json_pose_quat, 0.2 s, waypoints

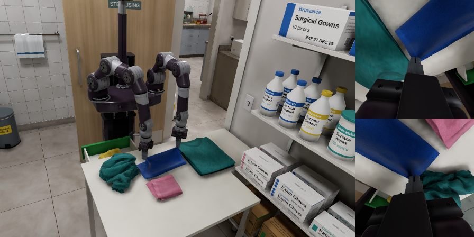R 395 -29 898, 0 0 -100, 76 -64 0, 4. L 371 217 898, -1 0 -100, -65 -76 1, 2. Base. Camera 1437 -533 1815, -72 49 -48, 51 85 10
{"right": {"position": [0.395, -0.029, 0.898], "rotation": [0.000, 0.907, 0.422, -0.002], "gripper": 0.004}, "left": {"position": [0.371, 0.217, 0.898], "rotation": [0.002, 0.938, -0.345, -0.003], "gripper": 0.002}, "base": [0.000, 0.000, 0.000]}

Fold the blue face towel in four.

{"right": {"position": [0.387, -0.032, 0.887], "rotation": [0.000, 0.903, 0.429, -0.002], "gripper": 0.001}, "left": {"position": [0.360, 0.214, 0.887], "rotation": [0.002, 0.942, -0.337, -0.004], "gripper": 0.000}}
